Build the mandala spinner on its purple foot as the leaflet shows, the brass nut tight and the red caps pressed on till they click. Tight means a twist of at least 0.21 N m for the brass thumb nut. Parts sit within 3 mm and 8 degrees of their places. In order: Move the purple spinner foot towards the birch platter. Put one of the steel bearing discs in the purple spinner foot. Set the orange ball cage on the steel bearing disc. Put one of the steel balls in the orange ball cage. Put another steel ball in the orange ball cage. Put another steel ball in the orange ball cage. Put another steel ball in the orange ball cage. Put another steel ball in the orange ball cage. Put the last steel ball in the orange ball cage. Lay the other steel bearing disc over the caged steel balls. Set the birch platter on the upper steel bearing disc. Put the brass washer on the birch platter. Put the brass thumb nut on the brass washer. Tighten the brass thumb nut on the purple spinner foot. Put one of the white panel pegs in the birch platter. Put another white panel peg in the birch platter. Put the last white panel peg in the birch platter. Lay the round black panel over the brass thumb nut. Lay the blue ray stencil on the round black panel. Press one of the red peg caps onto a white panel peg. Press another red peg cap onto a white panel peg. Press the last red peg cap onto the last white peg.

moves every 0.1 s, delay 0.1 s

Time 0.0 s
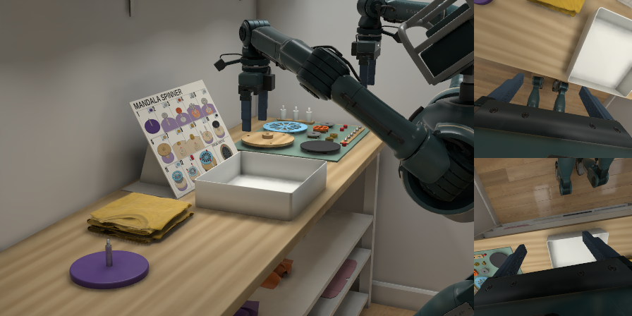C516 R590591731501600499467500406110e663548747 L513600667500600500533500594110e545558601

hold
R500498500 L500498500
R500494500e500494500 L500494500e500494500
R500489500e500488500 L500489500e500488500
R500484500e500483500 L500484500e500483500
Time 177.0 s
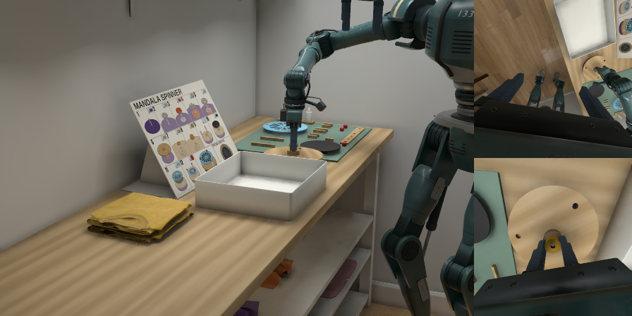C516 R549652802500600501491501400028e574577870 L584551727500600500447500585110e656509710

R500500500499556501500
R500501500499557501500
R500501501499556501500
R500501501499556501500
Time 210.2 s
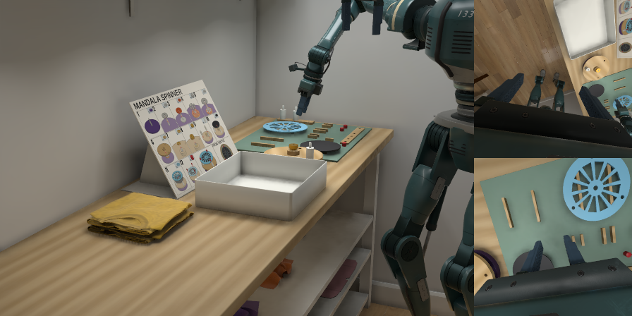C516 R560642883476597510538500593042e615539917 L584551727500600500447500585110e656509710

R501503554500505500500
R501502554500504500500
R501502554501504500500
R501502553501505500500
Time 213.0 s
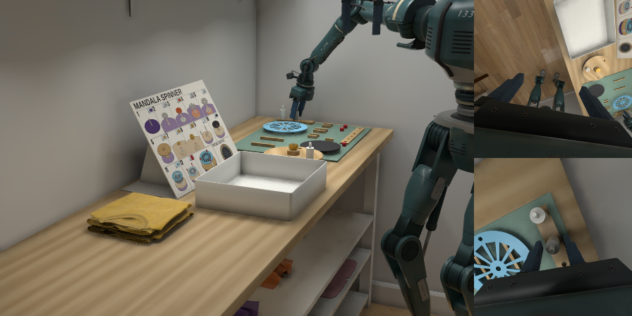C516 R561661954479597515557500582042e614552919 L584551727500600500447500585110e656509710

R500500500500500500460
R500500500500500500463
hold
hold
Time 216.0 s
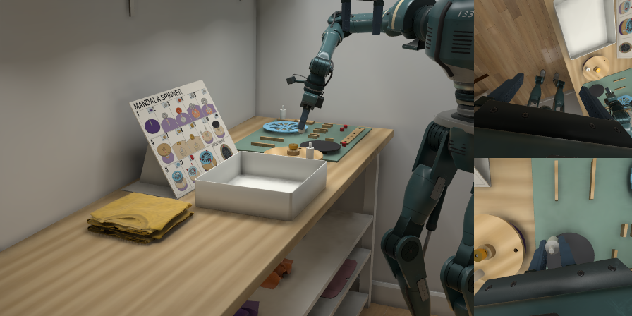C516 R558646842475597504517500599023e596563907 L584551727500600500447500585110e656509710

R498502446500494500500e474529464
R499503455500495500500e480523468
R500504468500497500500
R500503483
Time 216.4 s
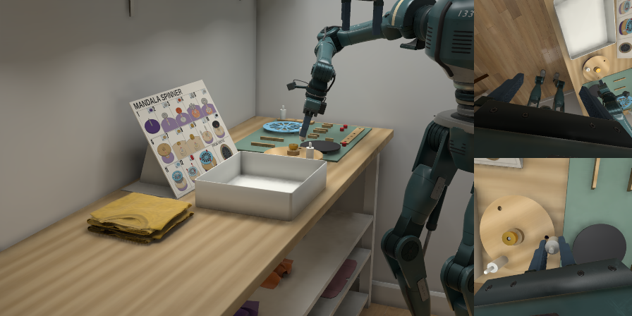C516 R557647821474597503509499600023e586576893 L584551727500600500447500585110e656509710

hold
hold
hold
hold
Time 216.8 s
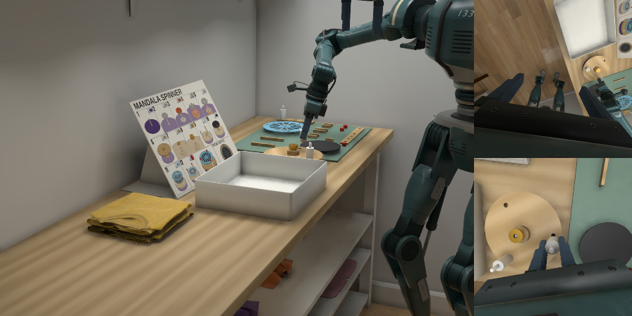C516 R557647819474597503509500600023e584578890 L584551727500600500447500585110e656509710

R497501501
R494503501
R494507501
R496511500
R498511500
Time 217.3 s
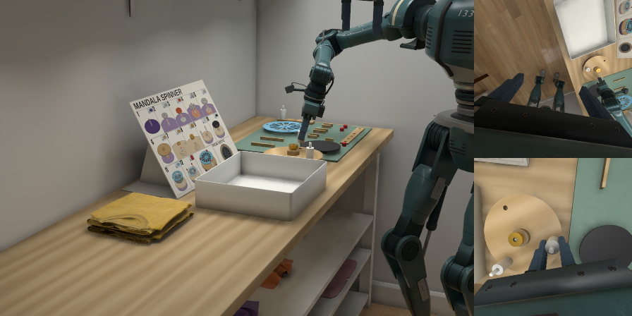C516 R556648819474597503509500600023e584579890 L584551727500600500447500585110e656509710

R499508500
R500506500
R500506500
R500504500
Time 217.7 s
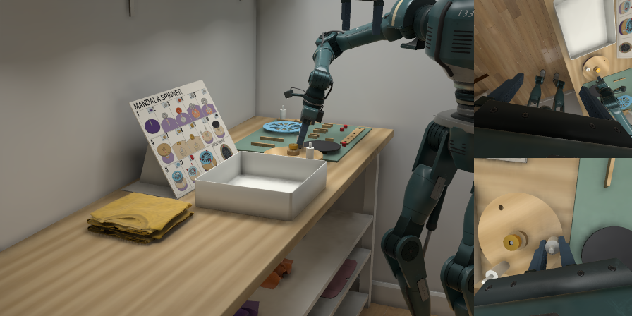C516 R555653819474597502509500600023e584580889 L584551727500600500447500585110e656509710

R500502500
hold
hold
R500500500500500500513
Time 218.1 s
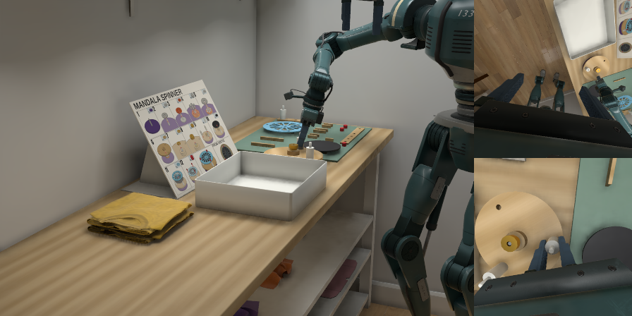C516 R555654819474597502509500600023e584581889 L584551727500600500447500585110e656509710

hold
hold
hold
hold
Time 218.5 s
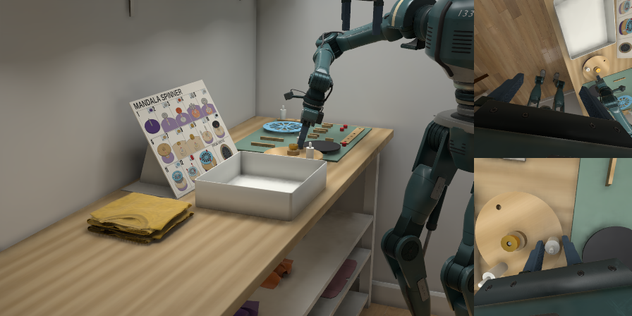C516 R555654819474597502509500600036e584581889 L584551727500600500447500585110e656509710

hold
R500486500500500500506
R500472501
R500466506500501500500
R500470513500502500500
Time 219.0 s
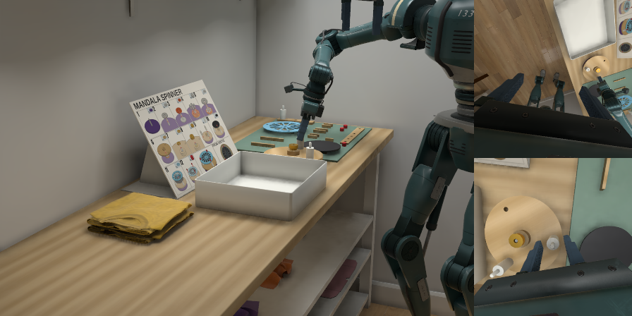C516 R555648819474597502509500600042e584579890 L584551727500600500447500585110e656509710

R499480530500503500500
R497488546500505500500
R497495555500506500500
R497499556500506500500
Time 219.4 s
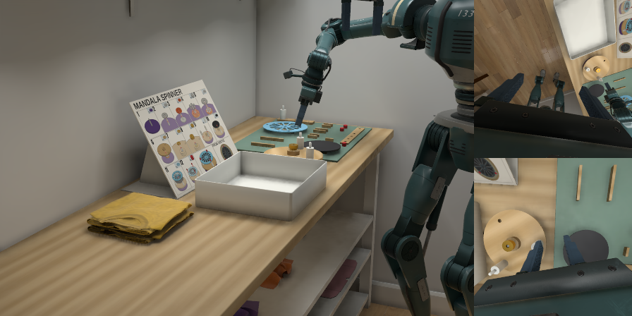C516 R554639834474596504515500599042e589570900 L584551727500600500447500585110e656509710

R498501557500506500500
R498502557500506500500
R497502557500505500500
R497503557500505500500e527473515
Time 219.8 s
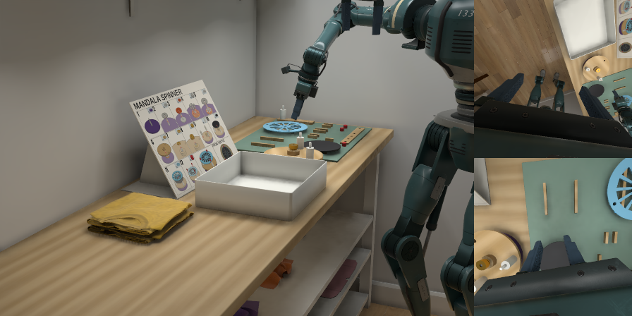C516 R553639858474596506523500597042e601555912 L584551727500600500447500585110e656509710

R497503557500506500500
R498503557500506500500
R498503557500506500500
R498503557500506500500
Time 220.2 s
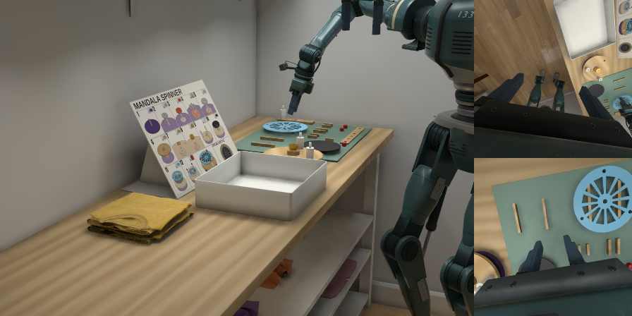C516 R552641882475597508531500595042e612544917 L584551727500600500447500585110e656509710

R497503556500506500500
R497503557501506500500
R498503556500506500500
R498503556500506499500
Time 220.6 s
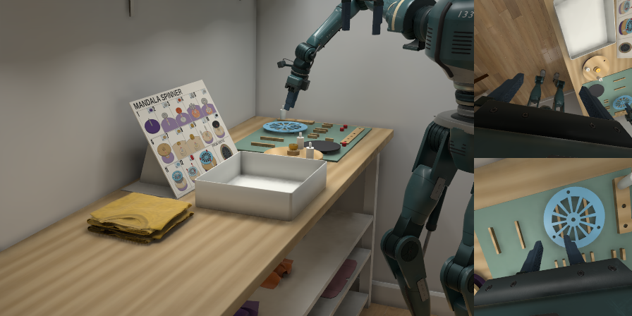C516 R551642906476596510540500592042e617538918 L584551727500600500447500585110e656509710

R498503556500506500500
R498504556500505500500e502508503
R498504557500505500500e501511503
R498504555500506500500e497515502
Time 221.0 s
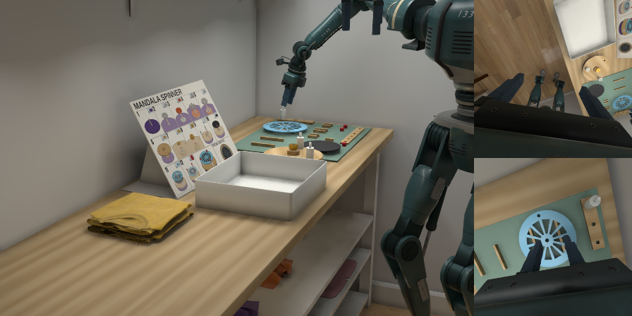C516 R550643930477597512548501588042e618539918 L584551727500600500447500585110e656509710

R498504555500506500500
R498505552500505500500
R498506544500504500500
R498505531501503500500
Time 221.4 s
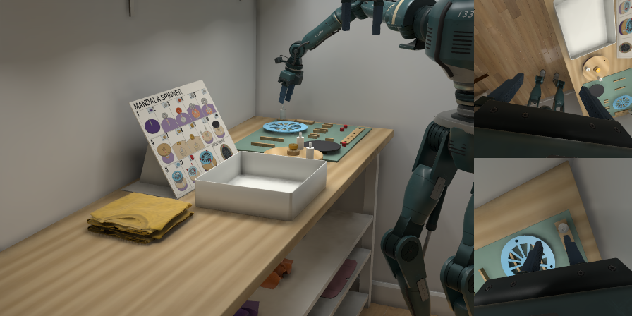C516 R549645951478597513554501584042e615547919 L584551727500600500447500585110e656509710

R499503516501502500500
R500501505
hold
hold
R499507501
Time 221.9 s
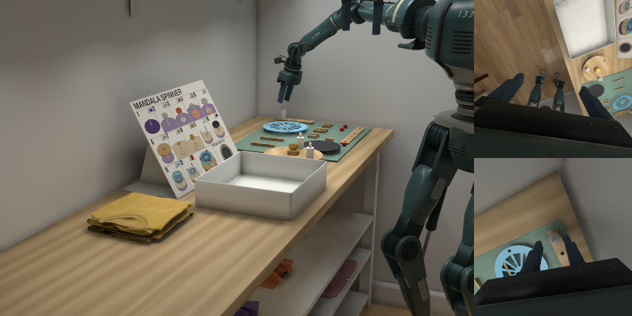C516 R548647959479597514557500582042e612551918 L584551727500600500447500585110e656509710

R499515501
R499518500
R499517500
R499517500
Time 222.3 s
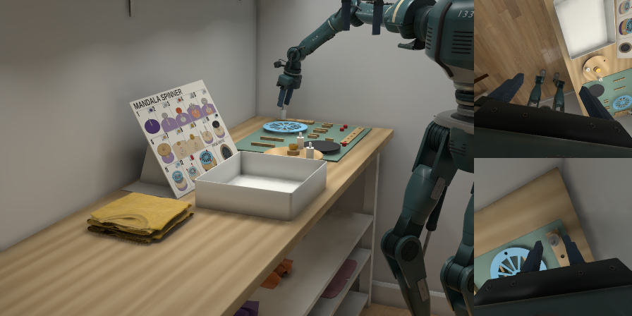C516 R548652960479597514557500582042e609554916 L584551727500600500447500585110e656509710

R500518499
R500516500
R500514500
R499508500
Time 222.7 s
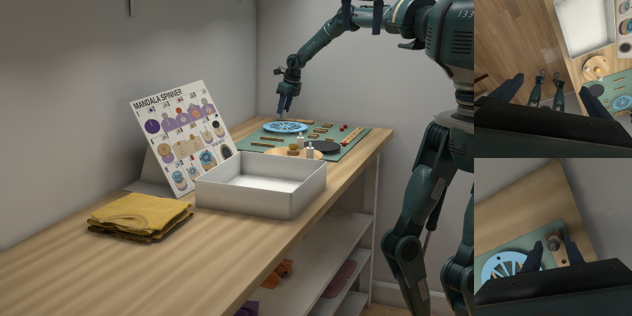C516 R548658960479597515557500582042e604558913 L584551727500600500447500585110e656509710

R500503500
hold
hold
R500500500500500500460
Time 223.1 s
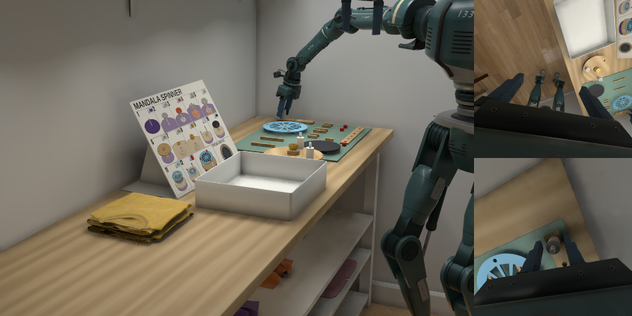C516 R548661960479597515557500582042e602560912 L584551727500600500447500585110e656509710

R499500500500500500460
R500500500500500500460
R500500500
hold
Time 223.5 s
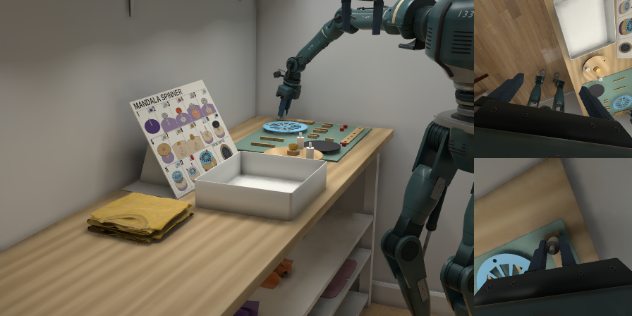C516 R548661960479597515557500582023e602560912 L584551727500600500447500585110e656509710

hold
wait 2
R500489499
R501478497500501500500
R500474486499503500500
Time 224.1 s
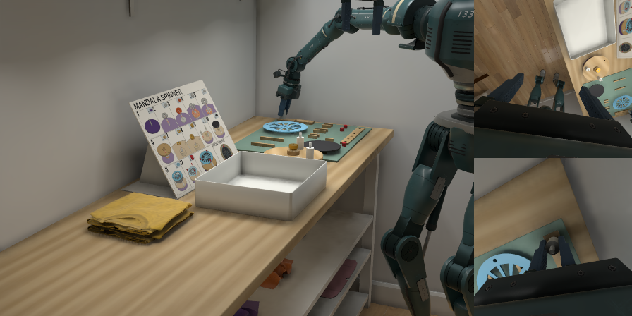C516 R548660960479597515557499582022e604559913 L584551727500600500447500585110e656509710

R499479473500504500500
R496485459500504500500
R494489451500504500500
R493493447500505500500
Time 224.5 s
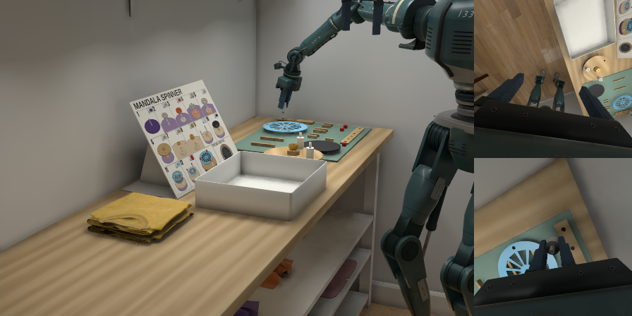C516 R547651949479597516561500580022e612549917 L584551727500600500447500585110e656509710

R494495446500505500500
R495497446500505500500
R494498447500506500500
R494499446500506500500
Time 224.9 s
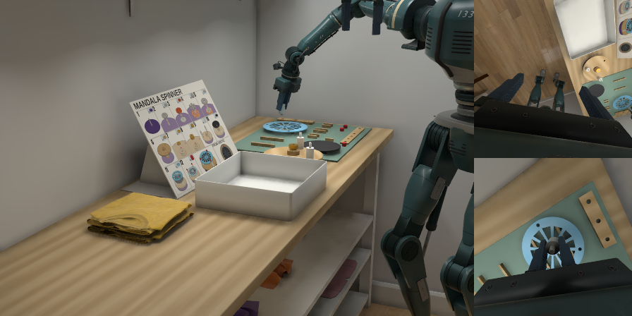C516 R545648926480597517566500575022e612545917 L584551727500600500447500585110e656509710

R494499446500505500500
R494499446500505500500
R494499446499505500500
R494499446499505500500
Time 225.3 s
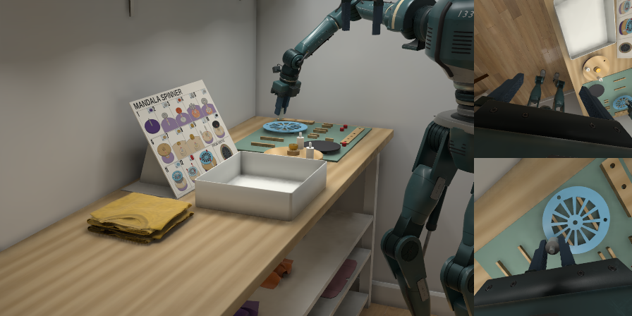C516 R542647903482596519571500570022e608549915 L584551727500600500447500585110e656509710

R495499446500505500500
R495500446500505500500
R494500445500505500500
R494499445500505500500
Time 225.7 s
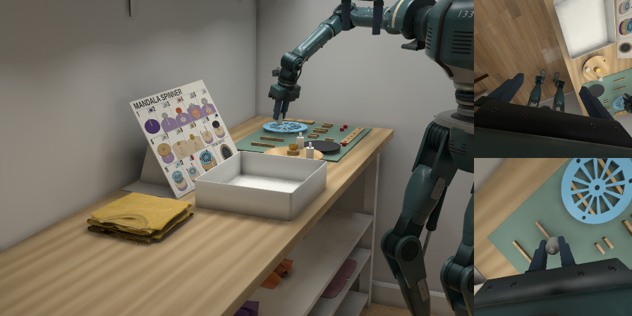C516 R540647879483597520576500565022e600557911 L584551727500600500447500585110e656509710

R495499445500505500500e474521475
R495499445499505500500e474521471
R494498445500505500500e475522468
R495500446500505500500e476522465
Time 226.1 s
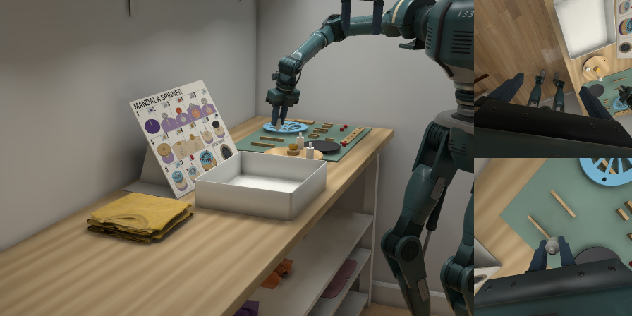C516 R538646856484597521581500559022e589567901 L584551727500600500447500585110e656509710

R494499445500505500500
R495499445500505500500
R495499445499505500500
R495499445499505500500
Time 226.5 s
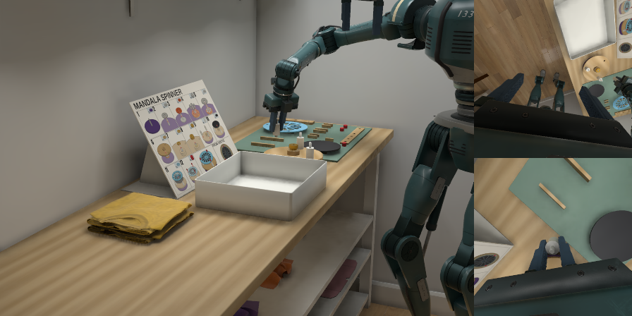C516 R536646836486597522584500554022e580576884 L584551727500600500447500585110e656509710

R495500446500505500500
R495501446500504501500
R495503448500504501500
R496503458500504500500
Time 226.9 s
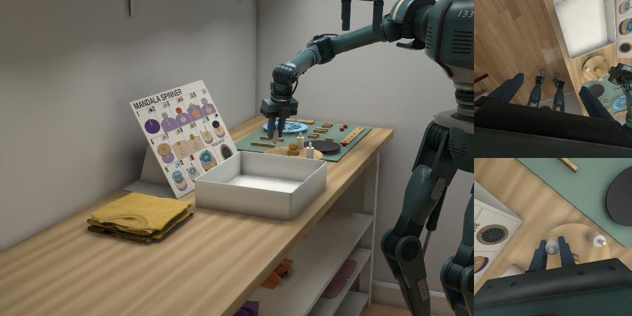C516 R533646813488597523588500547022e573582864 L584551727500600500447500585110e656509710

R497503471
R499502485499501500500
R500501495
hold
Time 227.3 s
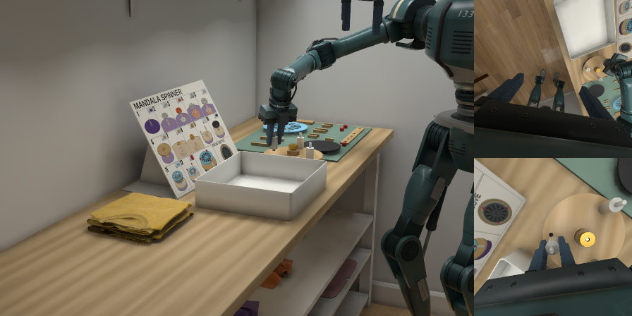C516 R532647797489597524590500543022e572583850 L584551727500600500447500585110e656509710

hold
R498501502
R496502505
R495503507
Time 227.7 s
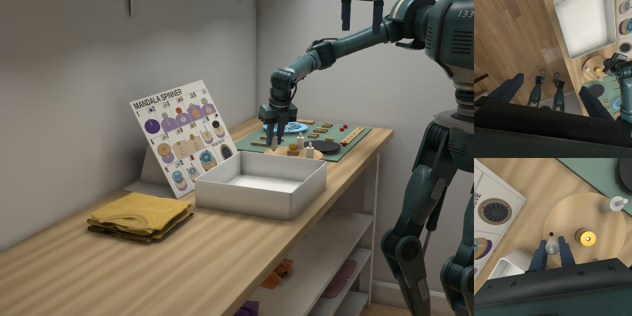C516 R532647796489597523590500543022e572583850 L584551727500600500447500585110e656509710

R495504507
R496507505
R498510503
R499510501
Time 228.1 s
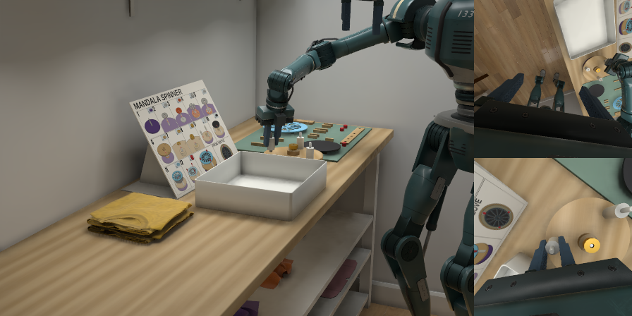C516 R529649799489597523590500543022e572584851 L584551727500600500447500585110e656509710

R500507500
R500506499
R500507500
hold
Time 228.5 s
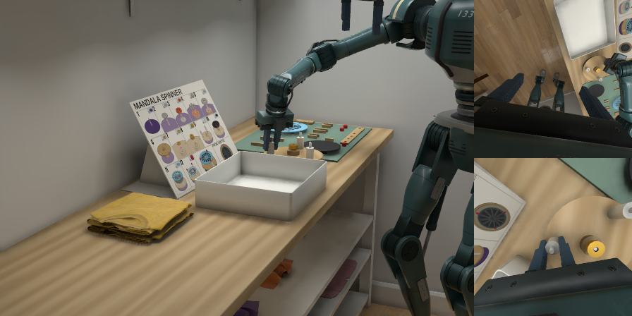C516 R529653799489597523590500543022e573585850 L584551727500600500447500585110e656509710

hold
hold
R500501500500500500514
hold
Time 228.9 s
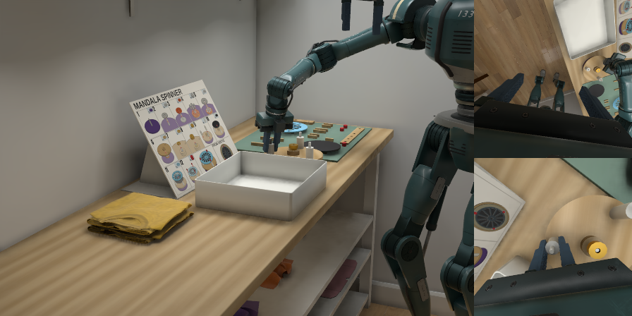C516 R529654799489597523590500543022e573585850 L584551727500600500447500585110e656509710

hold
hold
hold
hold
R500486500500500500519
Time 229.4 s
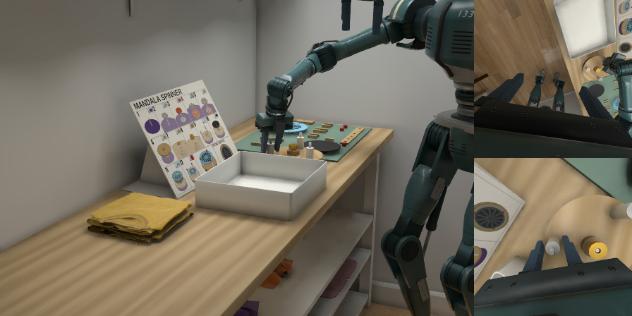C516 R529654799489597523590500543036e573586850 L584551727500600500447500585110e656509710

R501473500500501500500
R502467502498504497500
R506470507496507493500
R509480514495510490500
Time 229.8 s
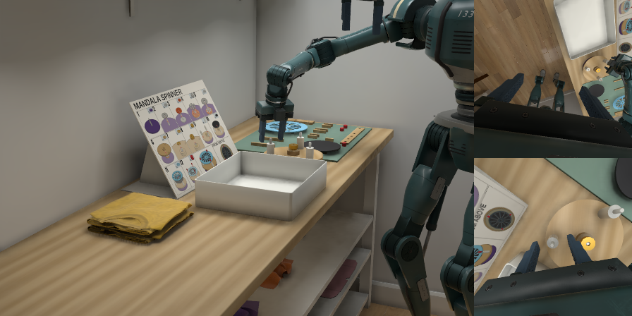C516 R530643800493597522592498539055e572582852 L584551727500600500447500585110e656509710

R512491519494513489500
R514498522494514488500
R514501523493513488500
R514503523493513489500
